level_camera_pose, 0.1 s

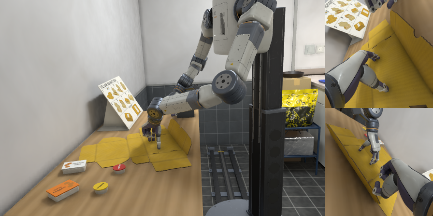R 7 385 1341, -18 97 -15, -74 -24 -63, 0, tips 17 26 106, 20 35 72, 6 44 74, -10 41 66, -22 39 59. L -66 460 1184, -2 100 1, 35 1 -94, 94, tips 13 8 124, 24 -101 125, 5 -102 124, -10 -41 65, -22 -39 59. Base. Camera 1275, -2 24 97, 100 7 0
R502596585482597485426476437000t500500500i500500500m500500500r500500500l500500500 L483615546498600501535501406094t500500500i500500500m500500500r500500500l500500500 B500500500

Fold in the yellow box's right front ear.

R504597589483596480437473427000l500500501 L485618546500600500535500406092t501498501i500501500m502501501
